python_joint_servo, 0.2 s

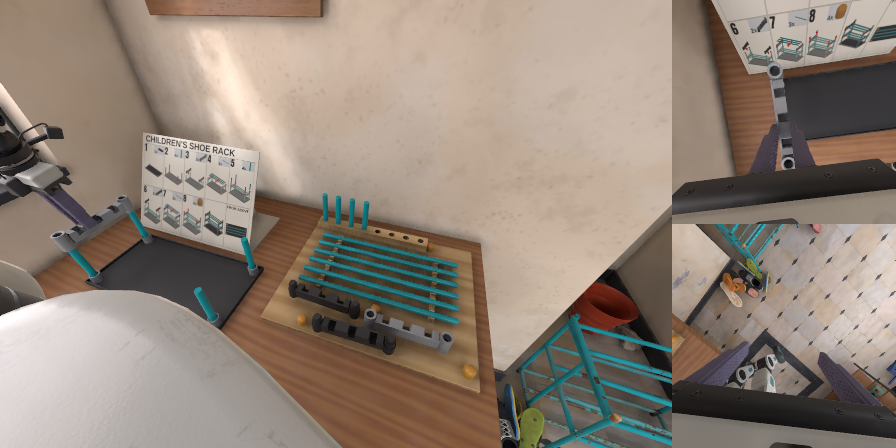R joints 29 107 -17 123 -70 93 -118, 300 -420 266, 0 0 -100, -57 -82 0, 128. L joints 109 103 -94 34 82 -88 -49, 120 851 163, 14 6 -99, 36 -93 0, 21. Torso joints 395. Base. Head 40 40. Camera 135 55 574, 59 49 -64, 64 -77 0
right.servo_j([0.515, 1.871, -0.298, 2.151, -1.222, 1.616, -2.065])
right.gripper.move(0.128)
left.servo_j([1.906, 1.806, -1.639, 0.587, 1.428, -1.544, -0.861])
left.gripper.move(0.021)
torso.move(0.395)
base.move(0.000, 0.000, 0.000)
head.move(0.699, 0.696)

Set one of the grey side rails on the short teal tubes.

right.servo_j([0.515, 1.872, -0.299, 2.151, -1.222, 1.615, -2.066])
left.servo_j([1.930, 1.813, -1.709, 0.586, 1.467, -1.511, -0.863])
left.gripper.move(0.000)
head.move(0.696, 0.696)
